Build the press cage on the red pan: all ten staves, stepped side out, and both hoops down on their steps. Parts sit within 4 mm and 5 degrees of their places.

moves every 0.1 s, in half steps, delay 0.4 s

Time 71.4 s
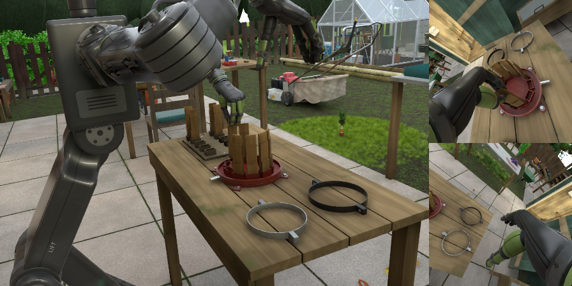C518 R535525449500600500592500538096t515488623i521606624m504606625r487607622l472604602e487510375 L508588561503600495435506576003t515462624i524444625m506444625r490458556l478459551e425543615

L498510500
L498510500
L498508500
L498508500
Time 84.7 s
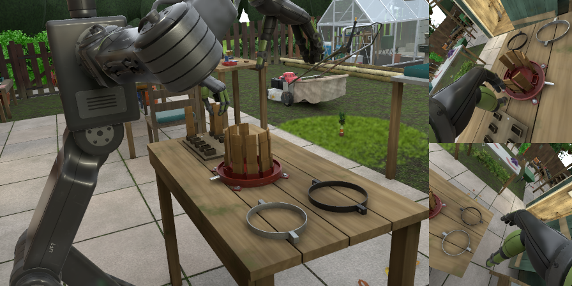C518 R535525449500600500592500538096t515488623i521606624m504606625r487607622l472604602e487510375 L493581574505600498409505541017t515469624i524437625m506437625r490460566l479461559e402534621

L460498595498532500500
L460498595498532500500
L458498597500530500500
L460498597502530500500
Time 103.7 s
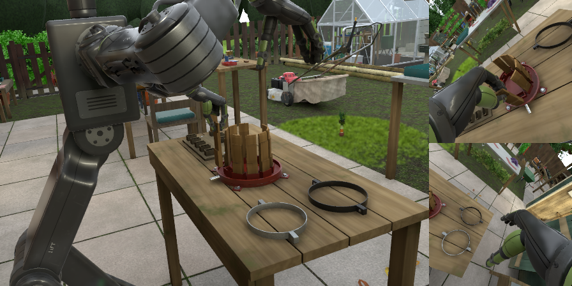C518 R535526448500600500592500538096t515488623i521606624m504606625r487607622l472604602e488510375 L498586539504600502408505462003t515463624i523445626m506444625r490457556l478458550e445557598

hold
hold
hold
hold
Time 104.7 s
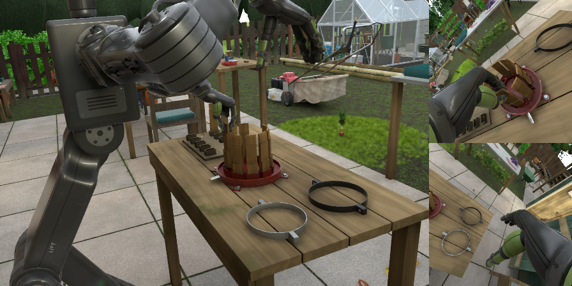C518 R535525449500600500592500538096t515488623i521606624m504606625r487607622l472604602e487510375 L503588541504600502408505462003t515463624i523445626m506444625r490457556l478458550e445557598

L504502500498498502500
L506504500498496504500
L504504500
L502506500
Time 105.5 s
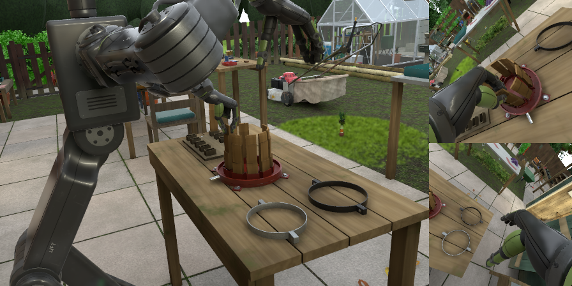C518 R535526449500600500592500538096t515488623i521606624m504606625r487607622l472604602e487510375 L504590540502600501408503460003t515463624i523445626m506444625r490457556l478458550e445557597

L498510500
L498510500
L498510500
L498508502
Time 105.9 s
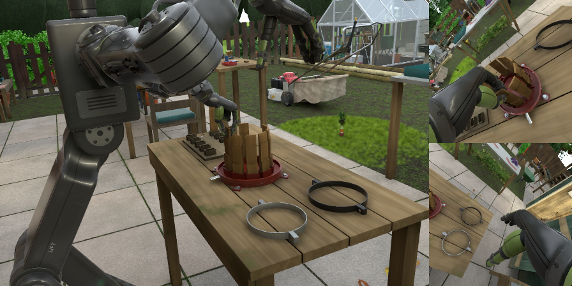C518 R535525449500600500592500538096t515488623i521606624m504606625r487607622l472604602e487510375 L504592540503600501408503460003t515463624i523445626m506444625r490457556l478458550e444558597

L498508502
L496508502
L496508500
L498506500
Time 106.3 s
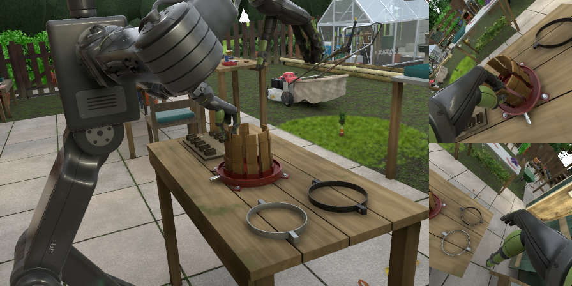C518 R535525449500600500592500538096t515488623i521606624m504606625r487607622l472604602e487510375 L504595540502600501408503460003t515463624i523445626m506444625r490457556l478458550e443559597

hold
L496498500
hold
hold
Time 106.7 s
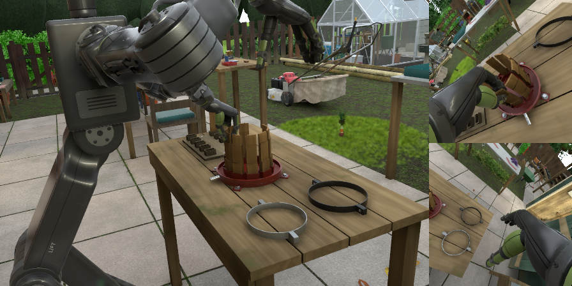C518 R535525449500600500592500538096t515488623i521606624m504606625r487607622l472604602e487510375 L504596540503600501408503460003t514463624i523445625m506444625r490457556l478458550e443560597

hold
hold
hold
Lt500492498i499504499m500504499
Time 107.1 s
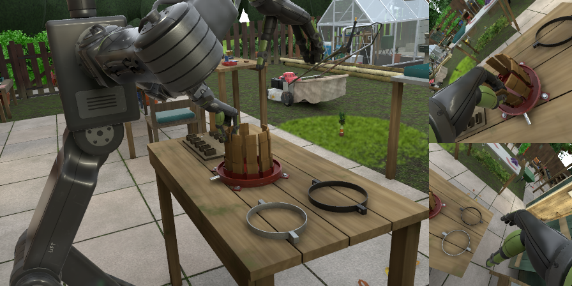C518 R535526449500600500592500538096t515488623i521606624m504606625r487607622l472604602e488510375 L504596540503600501408503460003t514463624i523445626m506444625r490457556l478458550e443560597

Lt500499500i500501500m500501500
Lt500502500i500498500m500498500
Lt500503500i500496500m500496500
Lt500506499i500493499m500493499r500501501l500501501
Lt501505500i500494500r500501502l501503503
Lt501503500m500497500r500502506l500501504
Li500499500r500501504l500501503
L498492502r500501507l500501505
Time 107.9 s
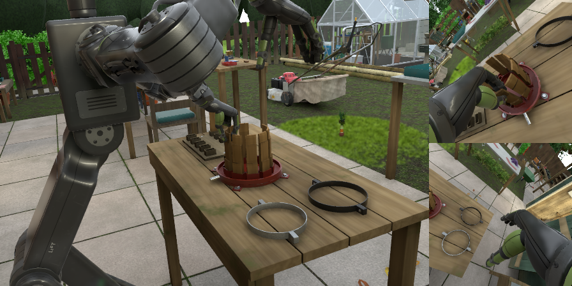C518 R535525449500600500592500538096t515488623i521606624m504606625r487607622l472604602e488510375 L504596540502600501408503460009t514466625i523442626m506441626r490457556l478458550e443560597

L498478502l501501504
L498460504r500501503l501500504
L496436508500496500500r500500502
L494430524500490500500r500500501
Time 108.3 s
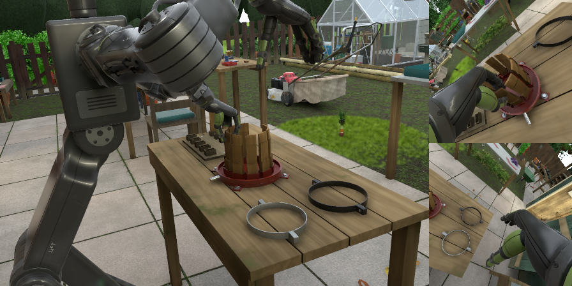C518 R535525449500600500592500538096t515488623i521606624m504606625r487607622l472604602e487510375 L504596540502600501408503460018t515470624i523437625m506437625r490459561l478460555e443560597

L491450556500478500500
L487476582500468500500e471480534
L488490594500464500500e461482539
L488496596500464500500e457486535
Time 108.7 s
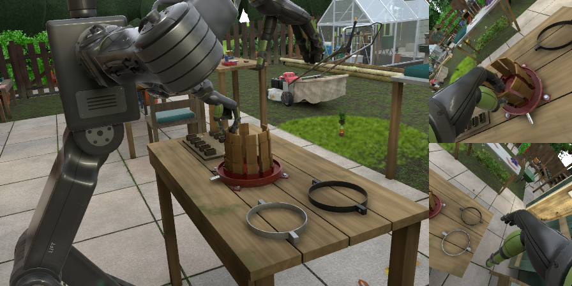C518 R535525449500600500592500538096t515488623i521606624m504606625r487607622l472604602e487510375 L504585542503600501409503458018t515470624i523437625m506437625r490460566l479461559e446556598

L488500594500464500500e456490531
L487500592500464500500e458490527
L487498592500462500500e462488523
L488498594502462500500e466486521
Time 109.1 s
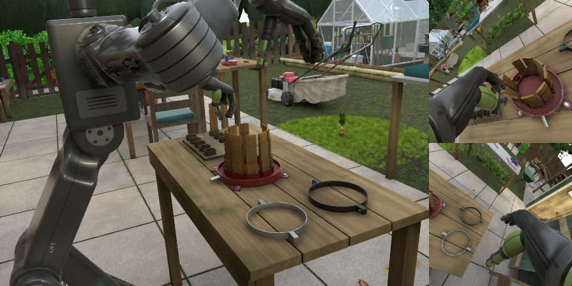C518 R535525449500600500592500538096t515488623i521606624m504606625r487607622l472604602e487509375 L502581560502600501422503438018t515470624i523437625m506437625r490460566l479461559e437552605

L488500594502464500500
L488500594502464500500
L488498594500464500500
L488498594500462500500
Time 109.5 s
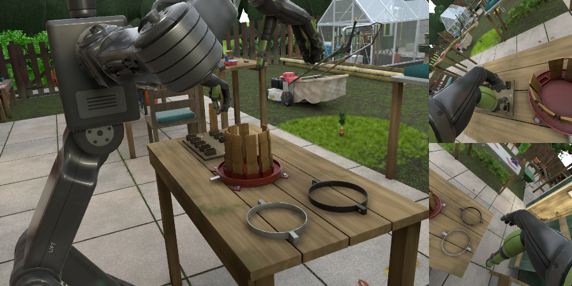C518 R535525449500600500592500538096t515488623i521606624m504606625r487607622l472604602e487510375 L499581580502600501443502418018t515470624i523437625m506437625r490460566l479461559e429550611

L488498594502462500500
L488498594502462500500e486484510
L487498592502464500500
L489498594502464498500
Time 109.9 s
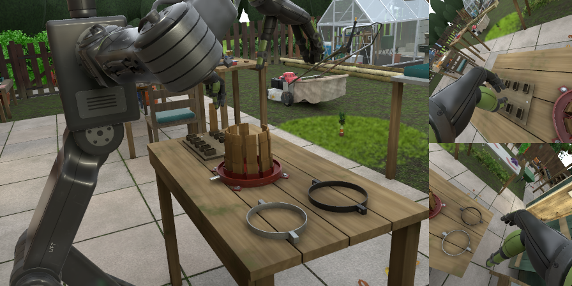C518 R535525449500600500592500538096t515488623i521606624m504606625r487607622l472604602e487510375 L497581599501600502464502407018t515470624i523437625m506437625r490460566l479461559e423548613

L489500594502464498500
L487498592500464500500
L489498590500464500500
L489504588502464500500
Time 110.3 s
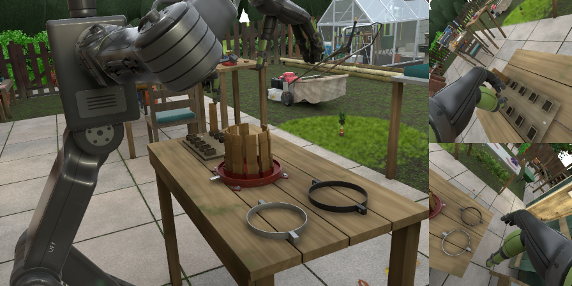C518 R535525449500600500592500538096t515488623i521606624m504606625r487607622l472604602e487510375 L494581623500600503496503400018t515470624i523437625m506437625r490460566l479461559e420545616

L489520580502468500500e524496496
L493538562502476500500e522500494
L496552530502488500500
L498556506
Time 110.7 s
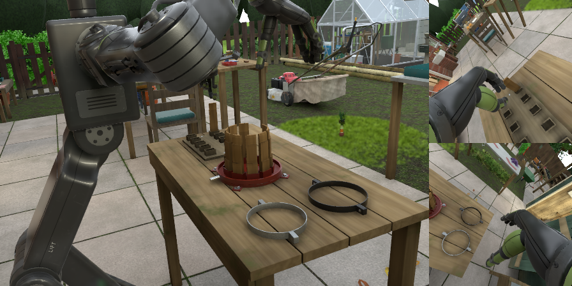C518 R535525449500600500592500538096t515488623i521606624m504606625r487607622l472604602e487510375 L492582643499600503524503403018t515470624i523437625m506437625r490460566l479461559e423543615

L498546498
L498528498
L498512498
hold
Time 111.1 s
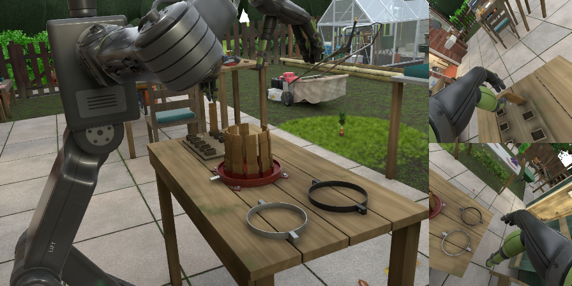C518 R535525449500600500592500538096t515488623i521606624m504606625r487607622l472604602e487510375 L491589654498600503538503407018t515470624i523437625m506437625r490460566l479461559e426544614

hold
hold
hold
L500496498
